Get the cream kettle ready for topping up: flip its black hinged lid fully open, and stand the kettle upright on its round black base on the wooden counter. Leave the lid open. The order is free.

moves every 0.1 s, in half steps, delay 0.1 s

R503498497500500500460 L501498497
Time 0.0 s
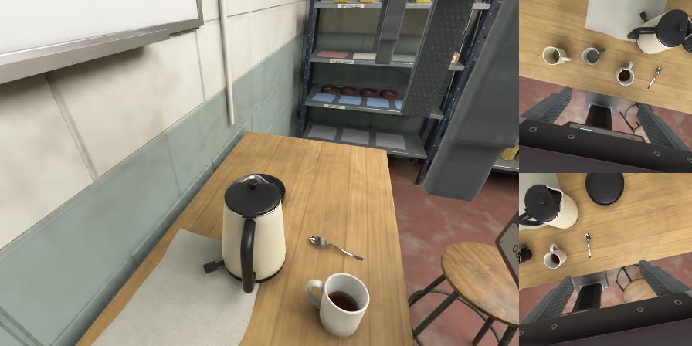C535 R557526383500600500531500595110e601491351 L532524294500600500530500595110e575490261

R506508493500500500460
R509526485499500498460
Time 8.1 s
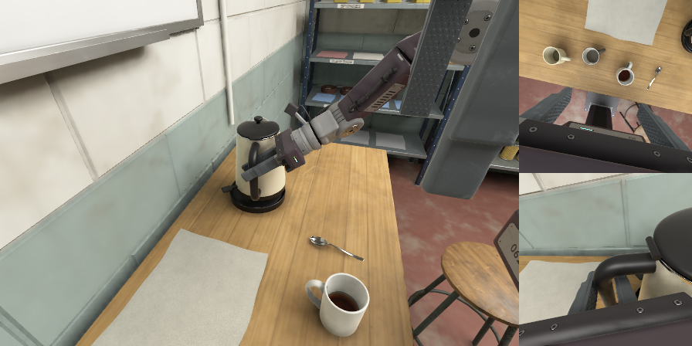C535 R490597387415552495496503600027e583515365 L532524295500600500530500595110e575490261

R503508501
R504506498
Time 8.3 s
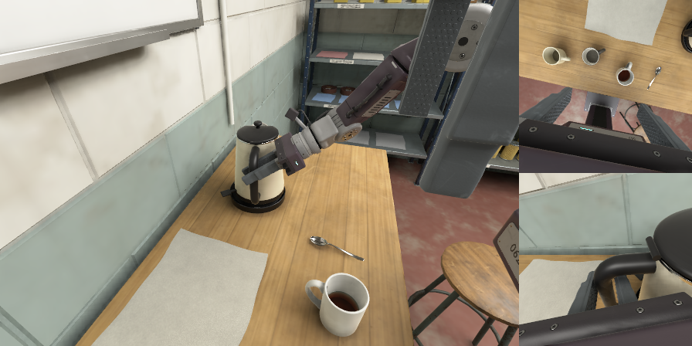C535 R490600387414551494495503600027e582517365 L532524295500600500530500595110e575490261

R505502496
R505502498
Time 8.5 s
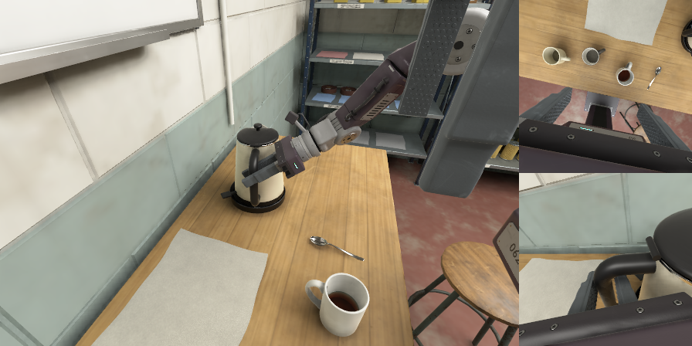C535 R490601387414551495496503600027e582517365 L532524295500600500530500595110e575490261

R504500498508498499500
hold
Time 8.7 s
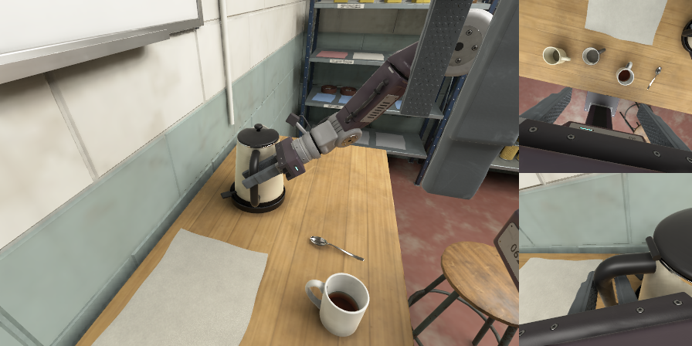C535 R490601387414551495496502600027e582518366 L532524294500600500530500595110e575490261

hold
hold
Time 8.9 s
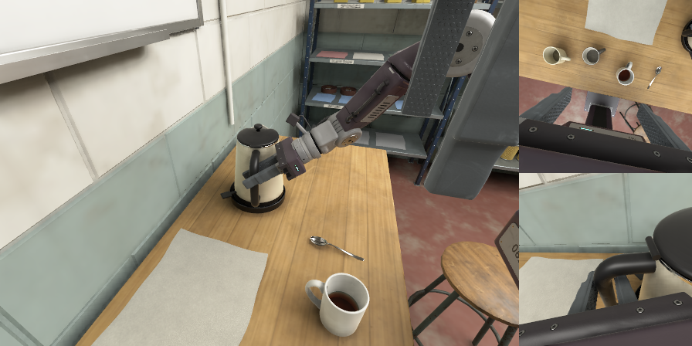C535 R490602387414551495495502600026e582518366 L532524295500600500530500595110e575490261

R503492497510500498500
hold
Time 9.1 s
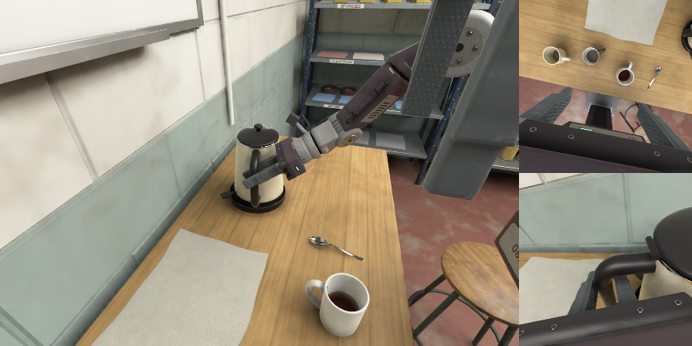C535 R490602387414551495495502600026e582517365 L532524294500600500530500595110e575490261

hold
R502492499
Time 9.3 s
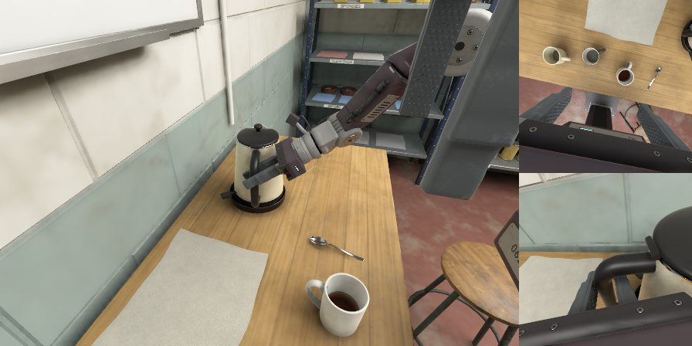C535 R490602386415552495495501600026e582517365 L532524295500600500530500595110e575490261

hold
R505490496
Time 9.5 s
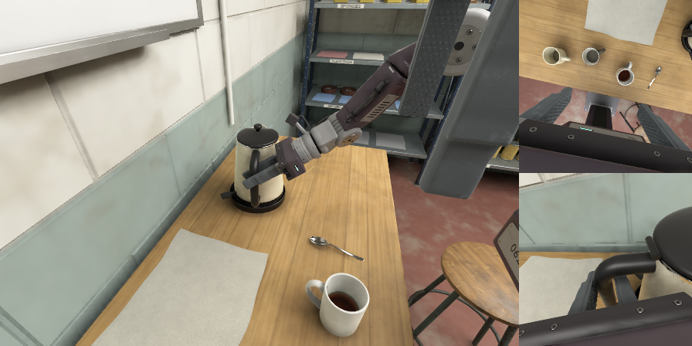C535 R490602387414551495495502600026e582517365 L532524295500600500530500595110e575490261

hold
hold
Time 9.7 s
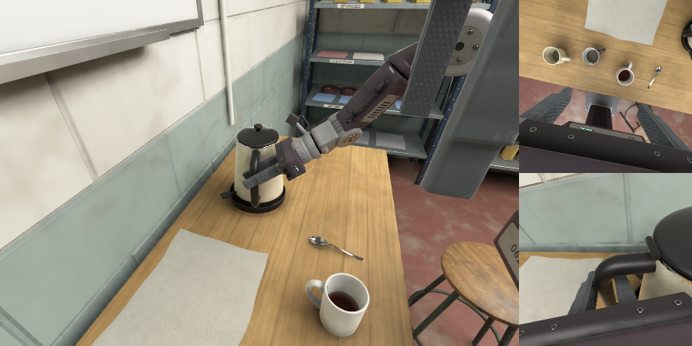C535 R490602386414551495495502600026e582517365 L532524295500600500530500595110e575490261

hold
R505490496
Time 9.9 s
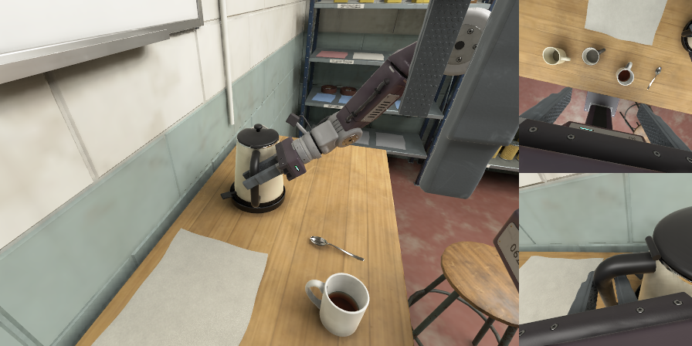C535 R490602386414552495495502600026e582517365 L532524295500600500530500595110e575490261

hold
hold
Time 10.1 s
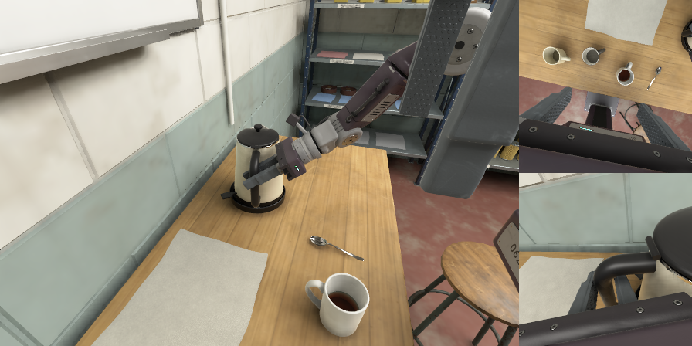C535 R491602386414551495495502600026e582517365 L532524295500600500530500595110e575490261

hold
hold
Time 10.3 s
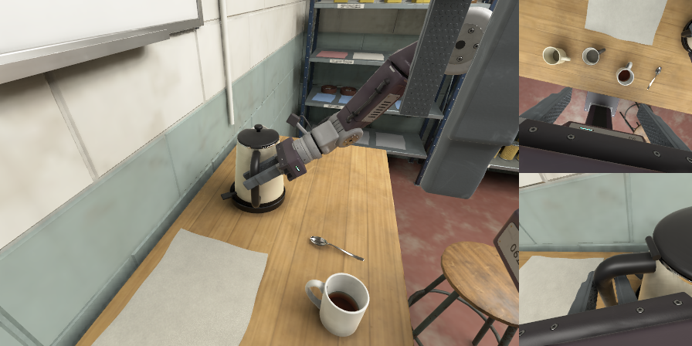C535 R491602386414552495495502600026e582517365 L532524295500600500530500595110e575490261

R502496499500500500524
hold
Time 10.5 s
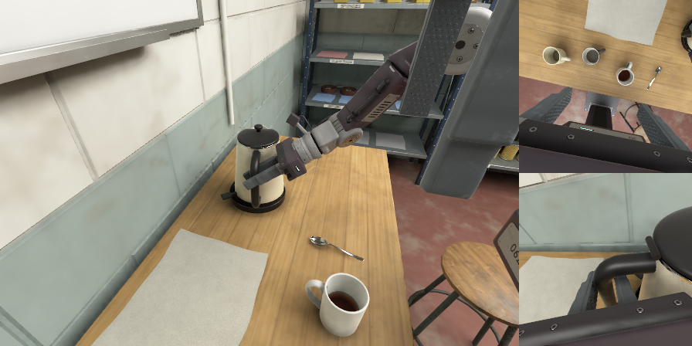C535 R490601386414551494495503600026e582517365 L532524295500600500530500595110e575490261

R504498498506500499500
R504500498
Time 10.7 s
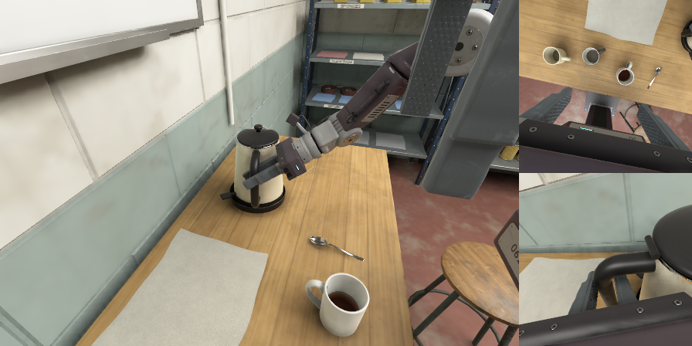C535 R490601386414551494495504600050e582517365 L532524294500600500530500595110e575490261

R506500499502500499500
R520498506498500501500
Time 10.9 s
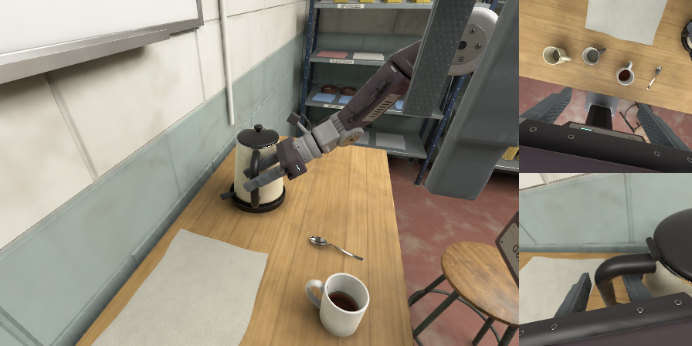C535 R491601386414551494495502600050e582517365 L532524294500600500530500595110e575490261

R542494510
R563482509500502500500
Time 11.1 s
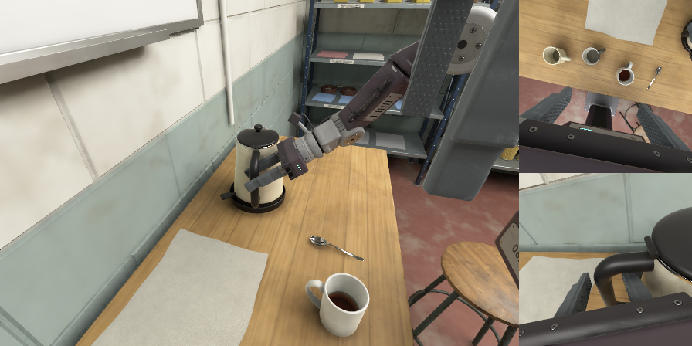C535 R493601387414551494495503600050e584515367 L532524294500600500530500595110e575490261

R574462509501504502500
R568440516502506504500
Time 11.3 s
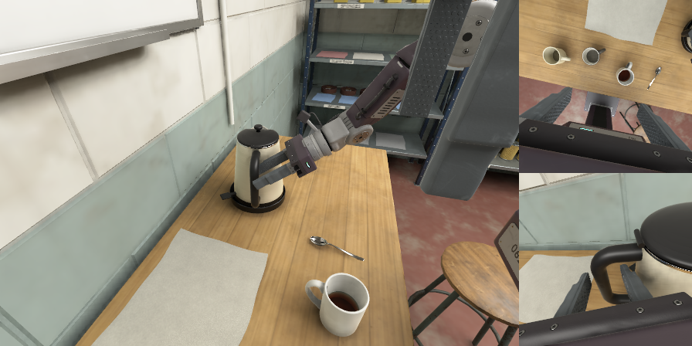C535 R500598388414550495496503600050e589510367 L532524295500600500530500595110e575490261

R556422528502512504500
R541414543501516506500
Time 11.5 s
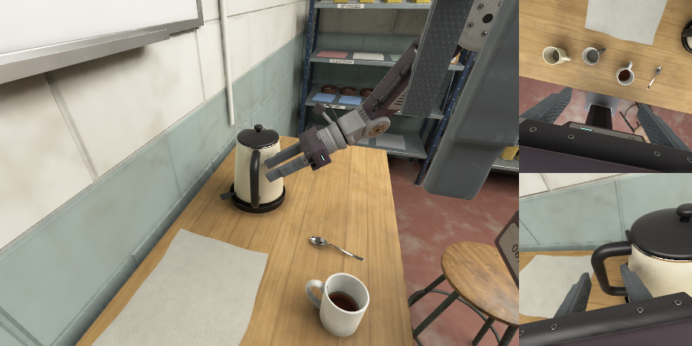C535 R507591390413549498499502600050e595504365 L533524294500600500530500595110e575490261

R528416558501518506500
R511426574503522507500
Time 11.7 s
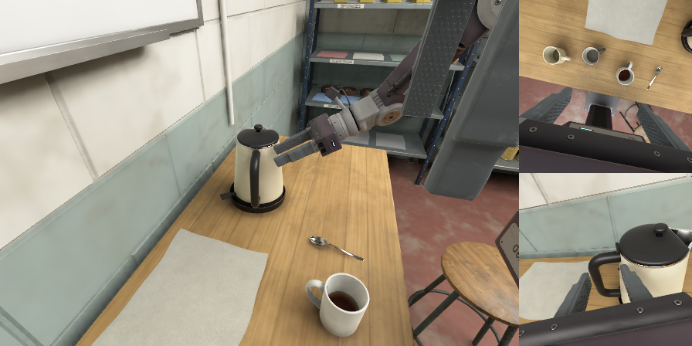C535 R511582396412547504506501600050e600499364 L532524294500600500530500595110e575490261

R496442585503522507500
R486464581501520508500
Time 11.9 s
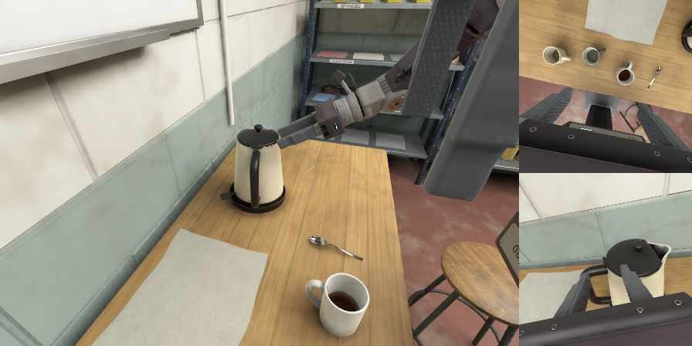C535 R512575404411544512514500599050e601498364 L532524294500600500530500595110e575490262

R481482565502516505500
R484492547502512504500
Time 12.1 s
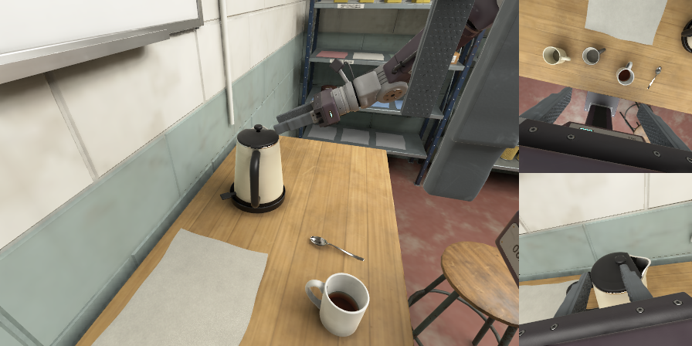C535 R510572413411542518520501598050e600500366 L532524294500600500530500595110e575490261

R490496526502506504500
R496498511
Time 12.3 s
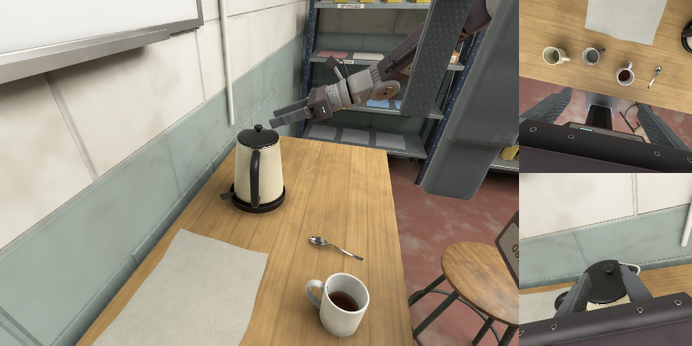C535 R508572418411541521523500597050e600501367 L532524295500600500530500595110e575490261

hold
hold
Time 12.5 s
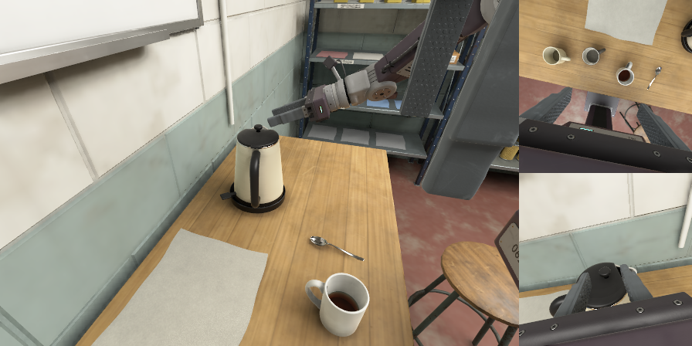C535 R508572419411541521523500597050e599502367 L532524295500600500530500595110e575490261

hold
hold
hold
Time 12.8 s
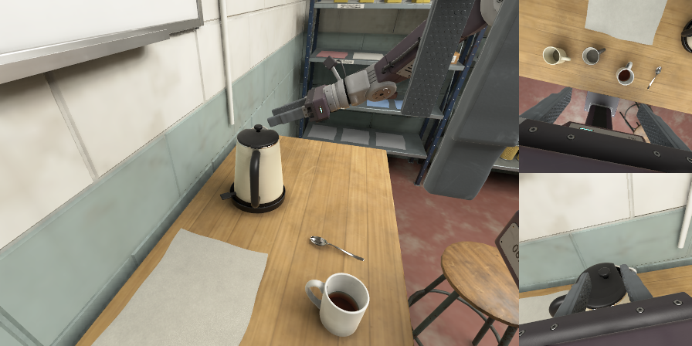C535 R508572419411541522524500597050e599502367 L532524294500600500530500595110e575490261

R502496495
hold
hold
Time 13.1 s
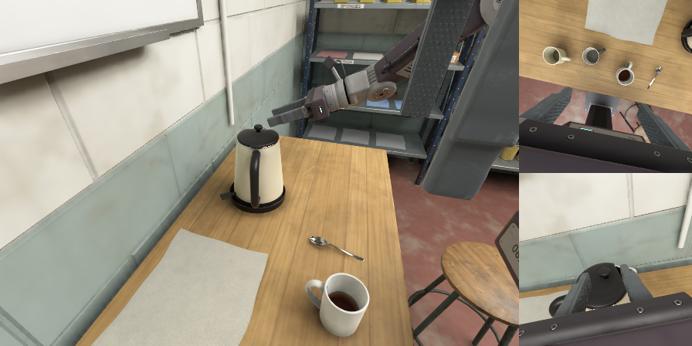C535 R508572418411541522524500597050e599501367 L532524295500600500530500595110e575490261

hold
R486508498500500500492
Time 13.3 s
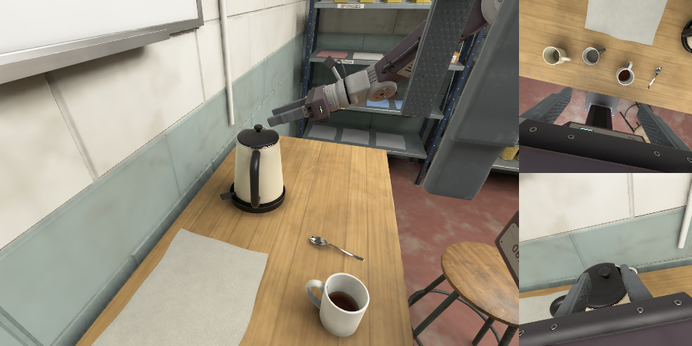C535 R508572418411541522524500597050e599501367 L532524294500600500530500595110e575490261

R470520500
R460526503
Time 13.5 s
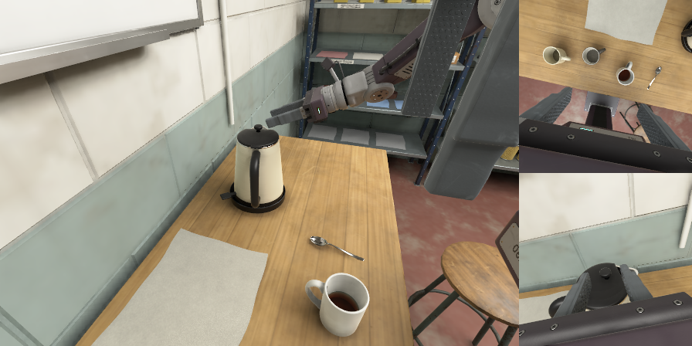C535 R505574419411541521524500597045e597504368 L532524294500600500530500595110e575490261

R457526506
R465520505
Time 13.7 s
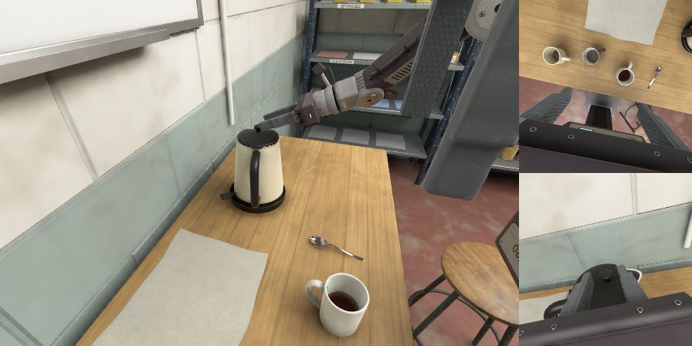C535 R500577420411541521523500597042e594508369 L532524295500600500530500595110e575490261

R477512502
hold
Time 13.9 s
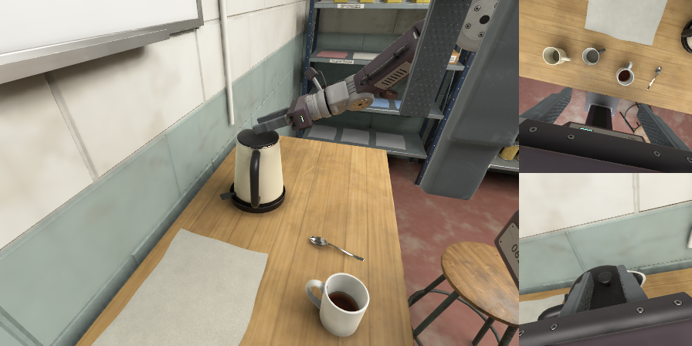C535 R497579420411541521523500597042e592510370 L532524295500600500530500595110e575490261

R499498498
hold
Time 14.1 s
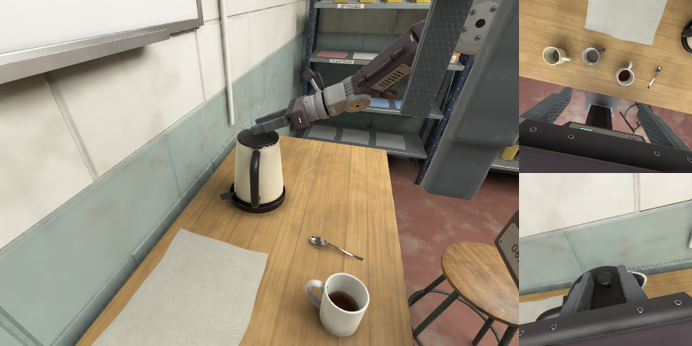C535 R496579420411541521524500597042e591510370 L532524294500600500530500595110e575490261

hold
R501498497500500500478
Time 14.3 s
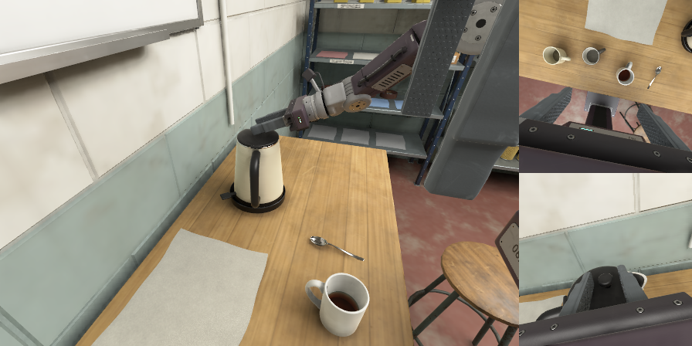C535 R496579420411541522524500597042e591511370 L532524294500600500530500595110e575490261

hold
hold
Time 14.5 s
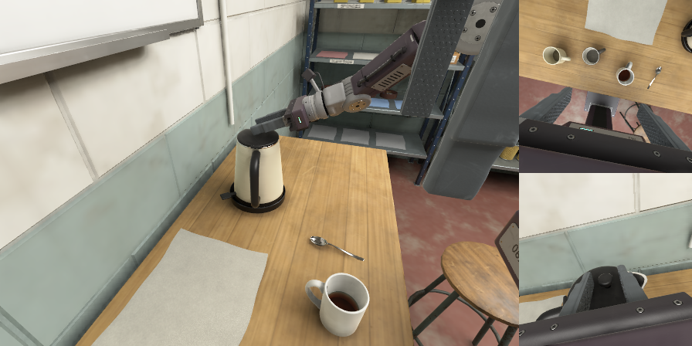C535 R496579420411541521524500597041e591511370 L532524295500600500530500595110e575490261

hold
R503496497502500499500
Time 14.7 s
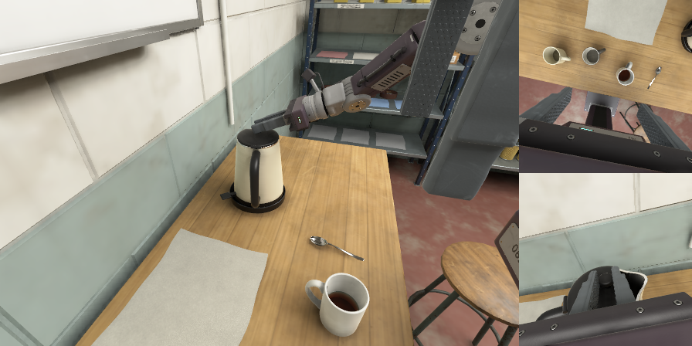C535 R496579420411541521524500597023e591511370 L532524294500600500530500595110e575490261

R502490495510496498500
R501486493518492496500
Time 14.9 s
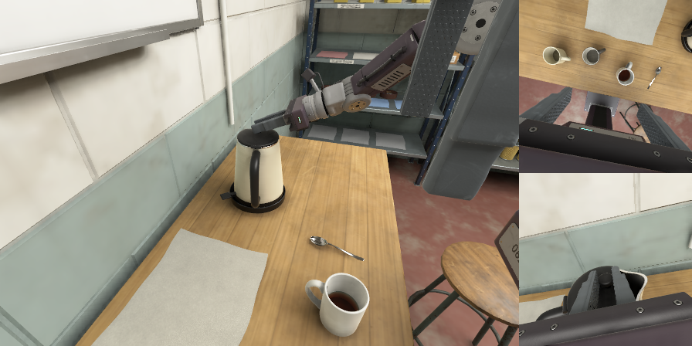C535 R496579420411541522523497597024e591510370 L532524295500600500530500595110e575490261

R502480490526488495500
R502478486530486493500
